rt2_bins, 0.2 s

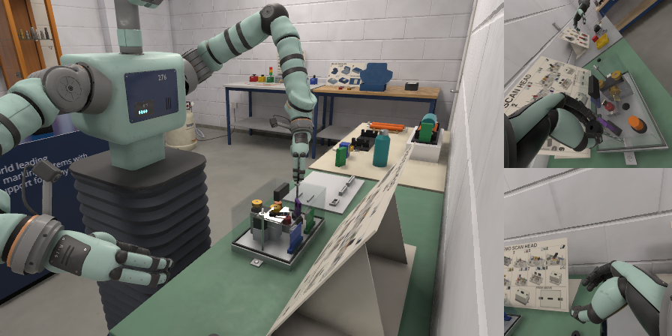R 510 -419 211, 14 81 -57, 99 -17 0, 35, tips 13 15 104, 20 63 105, 6 63 105. L 489 100 142, 0 0 -100, -49 87 0, 19, tips 12 -23 105, 19 -54 105, 5 -54 105. Base. Camera 803 -643 469, -49 80 -36, 85 52 -2

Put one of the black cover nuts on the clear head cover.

0 128 128 128 128 128 128 142 128 128 128 128 128 128 128 128 128 128 127 128 128 128 128 242 128 128 128 128 128 128 128 128 128 128 128 128
